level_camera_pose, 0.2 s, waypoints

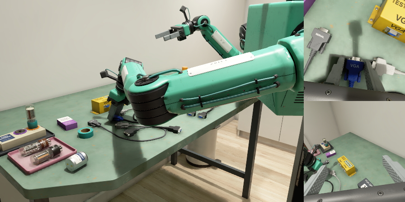R 47 111 1263, -91 29 -29, -30 1 95, 110. L -151 384 963, -36 92 16, 44 1 90, 40. Camera 405, 0 32 95, 100 0 0
R512528566409529471470501595110 L462596491464592516544501590040

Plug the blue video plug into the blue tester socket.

L462597491464592516544501590040
